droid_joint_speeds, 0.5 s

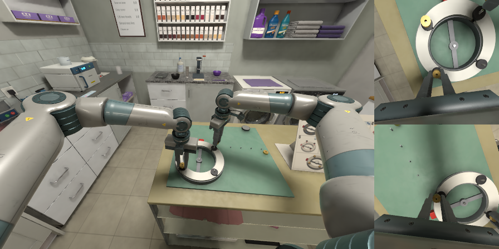R joints 94 53 -96 108 -89 87 -160, 581 -311 926, 0 -1 -100, -56 83 -1, 25. L joints 98 4 -103 102 -85 77 -110, 497 -95 908, 0 0 -100, -45 -89 0, 24. Torso joints 677. Base. Camera 141 -25 1416, 78 -20 -60, -26 -97 0

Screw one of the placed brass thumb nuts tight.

[-0.01, 0.00, 0.01, 0.06, -0.02, -0.02, -0.08, 1.00, -0.03, 0.00, 0.03, -0.01, -0.02, 0.04, -1.40, 1.00, 0.001, 0.000, 0.000, 0.000]
